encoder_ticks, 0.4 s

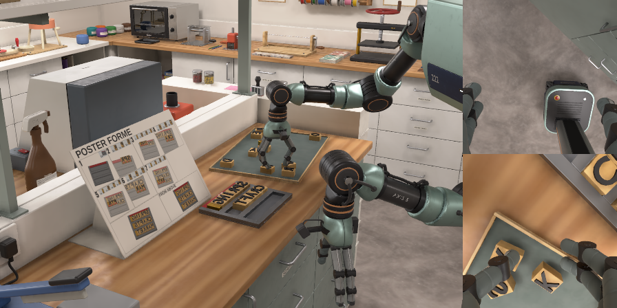R joints 5 39 92 39 -96 -4, 440 -451 67, 0 0 -100, 100 9 0, 46, tips 0 -32 146, 12 31 147, -12 31 147. L joints 18 8 96 9 -114 91, 497 281 107, 0 0 -100, 0 -100 0, 126, tips 0 75 145, 12 -74 147, -12 -74 147. Torso joints 846. Base. Camera 865 1232 760, -15 -92 -36, -99 16 0
2102,2493,3097,2496,952,2003,46,0,-32,146,12,31,147,-12,31,147,2248,2140,3144,2145,753,3083,126,0,75,145,12,-74,147,-12,-74,147,846,0,0,2048

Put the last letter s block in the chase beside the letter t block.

1950,2697,3100,2696,1101,1829,46,0,-32,146,12,31,147,-12,31,147,2249,2140,3141,2144,754,3083,126,0,75,145,12,-74,147,-12,-74,147,846,0,0,2048
